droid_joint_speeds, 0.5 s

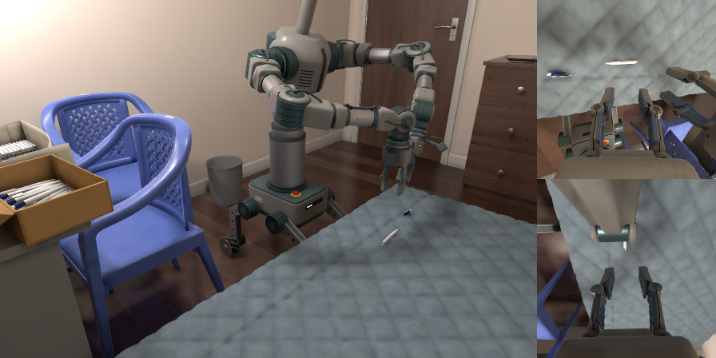R joints 93 33 -88 87 77 -84 -39, 592 -159 193, 1 -1 -100, 100 7 1, 40. L joints 112 9 -119 79 -70 44 -117, 580 -65 198, 2 -35 -94, 5 -93 35, 40. Torso joints 134. Base. Camera 1068 -1167 691, -65 64 -40, 71 71 -2

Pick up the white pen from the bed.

[-0.19, 0.01, 0.45, 0.12, -0.26, -0.27, -0.01, 0.59, -0.10, 0.14, 0.38, 0.12, -0.45, 0.26, 0.20, 0.58, -0.082, 0.000, 0.000, 0.000]
